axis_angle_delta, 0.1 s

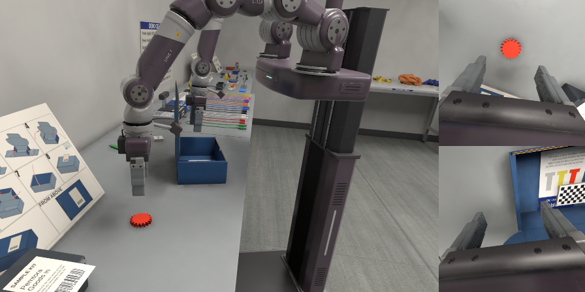R 363 -129 128, 6 2 -100, -8 100 1, 93. L 533 321 121, -1 0 -100, 0 100 0, 84. Base. Camera 463 995 478, -16 -92 -36, -99 15 6

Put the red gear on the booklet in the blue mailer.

right position: -0.1 -5.4 0.1; rotation: -0.49 0.58 0.65 1.6
left position: 0.0 0.0 0.0; rotation: 0.99 0.16 0.05 0.1
base: 0.0 0.0 0.0
